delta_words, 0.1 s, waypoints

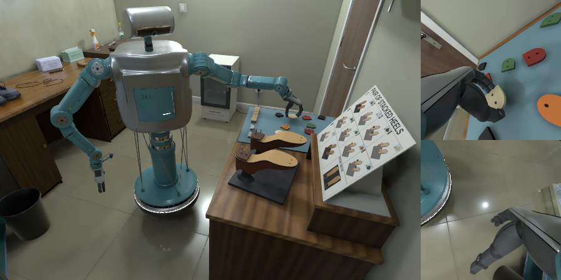R -663 1050 1110, -24 86 46, 22 50 -84, 96, tips 15 -12 123, 21 106 124, 4 106 125. L 512 688 1324, 1 100 0, -99 1 -13, 51, tips 15 -12 124, 23 -77 125, 7 -77 125. Base. Camera 1476, 0 55 83, 100 -1 0

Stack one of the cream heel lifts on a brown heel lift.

R down 1t500500500i500500500m500500500 L left 41 up 36 near 66 cw 1 close 14t500494500i500502500m500502499 B500500500
